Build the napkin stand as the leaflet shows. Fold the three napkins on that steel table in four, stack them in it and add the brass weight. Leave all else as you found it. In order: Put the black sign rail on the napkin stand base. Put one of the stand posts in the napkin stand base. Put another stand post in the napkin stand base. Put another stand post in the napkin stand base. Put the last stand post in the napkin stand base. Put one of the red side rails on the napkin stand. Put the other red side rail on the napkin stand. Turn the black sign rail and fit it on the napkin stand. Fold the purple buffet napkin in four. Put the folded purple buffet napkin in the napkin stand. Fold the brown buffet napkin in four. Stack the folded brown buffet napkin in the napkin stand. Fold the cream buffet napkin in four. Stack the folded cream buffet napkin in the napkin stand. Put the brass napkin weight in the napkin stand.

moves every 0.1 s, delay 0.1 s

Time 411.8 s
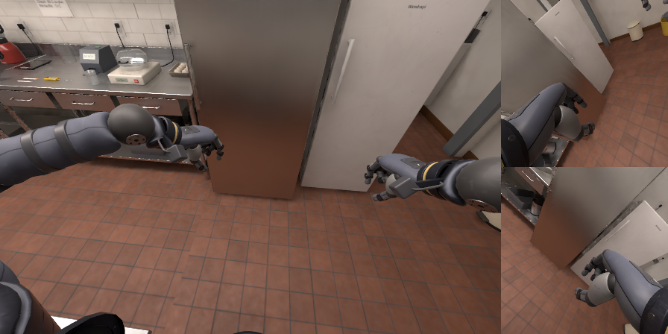C545 R572600328498598518491482598016t515525624i515569625m507544574r490540566l479539560e634563240 L472600352512598512431517430020t515478624i515428626m506457574r490460566l479461559e376565297 E514545

hold
B501500500
B503500501
B505500500
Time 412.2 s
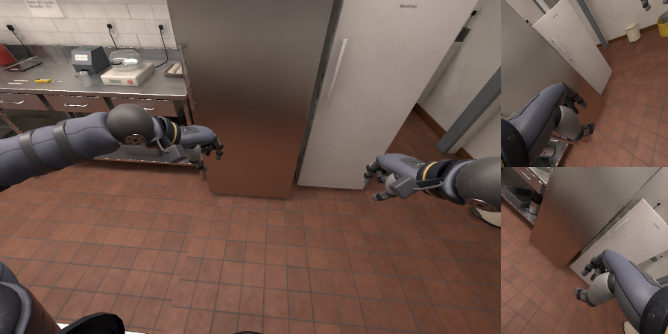C545 R572600328498598518490482598016t515525624i515569625m507544574r490540566l479539560e634563240 L472600352512598512431517430020t515478624i515428626m506457574r490460566l479461559e376565296 E514545

B506500500
B508500500
B509500500
B509500500
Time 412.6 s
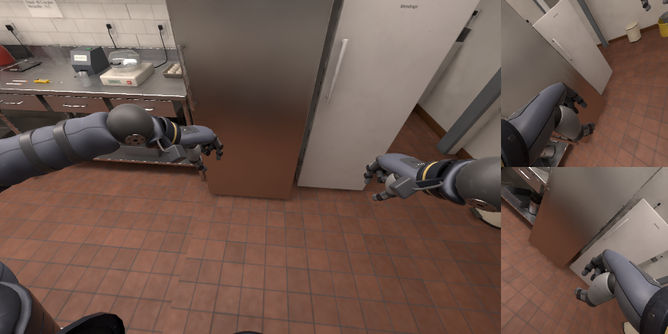C545 R572600328498598518490482598016t515525624i515569625m507544574r490540566l479539560e634563241 L472600351512598512431517430020t515478624i515428626m506457574r490460566l479461559e376565297 E514545

B510500500
L500500499 B510500500
B510500500
B509500500
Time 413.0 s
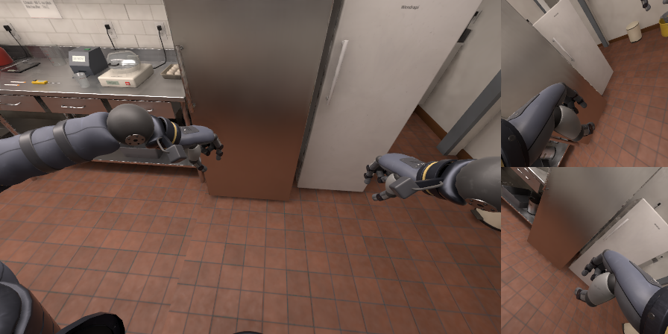C545 R572600328498598518490482598016t515525624i515569625m507544574r490540566l479539560e634563240 L472600351512598512431517430020t515478624i515428626m506457574r490460566l479461559e376565296 E514545

B508500500
B507500500
B505500500
B503500500
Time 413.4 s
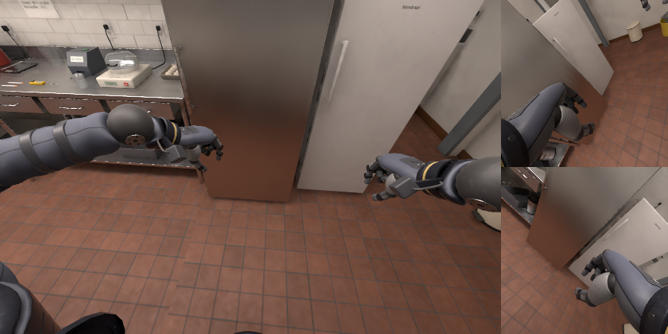C545 R572600328498598518490482598016t515525624i515569625m507544574r490540566l479539560e634563240 L472600351512598512431517430020t515478624i515428626m506457574r490460566l479461559e376565296 E514545

R500499499
hold
hold
hold
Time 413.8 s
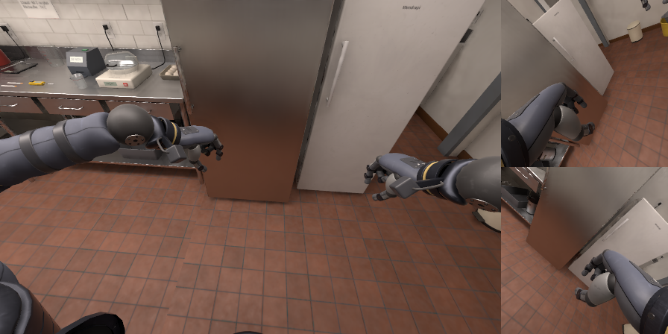C545 R572600328498598518490482598016t515525624i515569625m507544574r490540566l479539560e634563240 L472600351512598512431517430020t515478624i515428626m506457574r490460566l479461559e376565296 E514545

hold
hold
hold
hold
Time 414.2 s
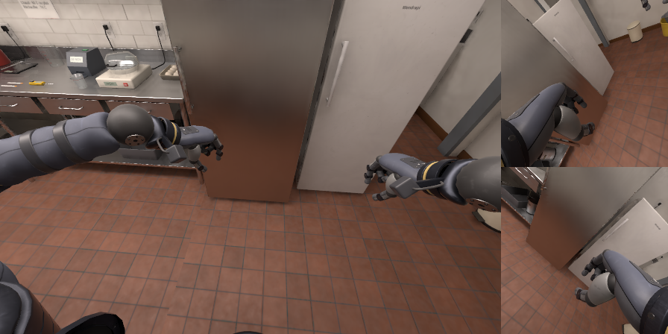C545 R572600328498598518490482598016t515525624i515569625m507544574r490540566l479539560e634563240 L472600351512598512431517430020t515478624i515428626m506457574r490460566l479461559e376565296 E514545

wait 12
B500500498
B500500489
B500500474
R502500499 B500500458
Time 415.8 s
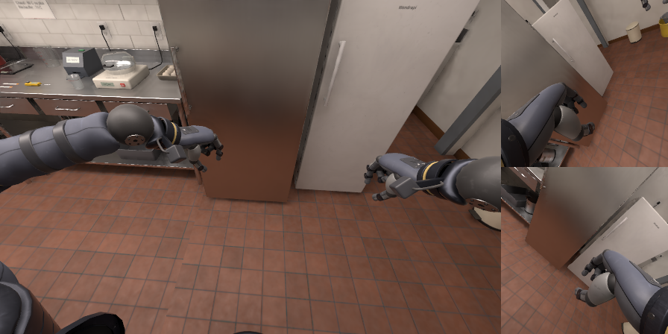C545 R572600328498598518490482598016t515525624i515569625m507544574r490540566l479539560e634563240 L472600351512598512431517430020t515478624i515428626m506457574r490460566l479461559e376565296 E514545

L503500500 B500500445
B502500430
L500499498 B506500415
R502500500 B508501408
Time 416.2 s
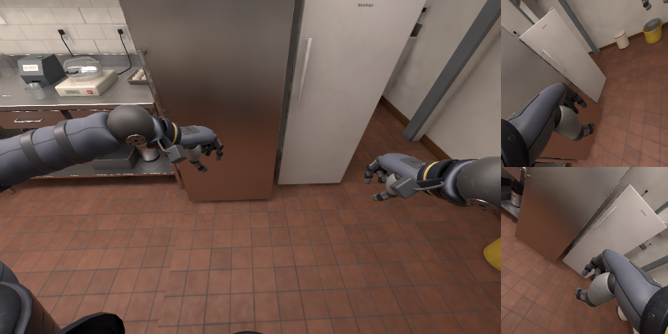C545 R572600329498598518490482598016t515525624i515569625m507544574r490540566l479539560e634563246 L472600352513598513431518430020t515478624i515428626m506457574r490460566l479461559e374565292 E514545

B502501425
B498501437
R497497495 B496501449
B496501464
